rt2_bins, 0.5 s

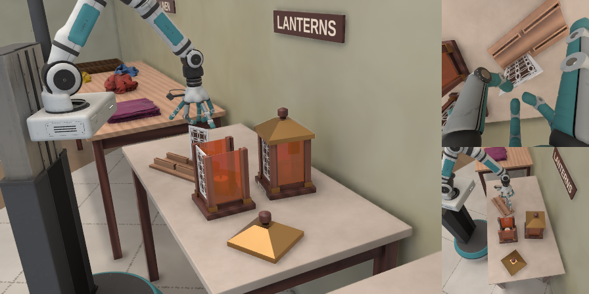R 470 229 207, 0 0 -100, 63 78 0, 24, tips 0 -20 133, 113 -37 129, 12 16 133, -12 16 133, -113 -36 130. Base. Camera 663 -1412 730, -6 93 -36, 100 4 -7

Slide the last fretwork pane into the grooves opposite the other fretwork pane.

0 128 134 119 126 128 124 217 128 128 128 128 128 128 128 128 128 128 128 128 128 128 128 128 128 128
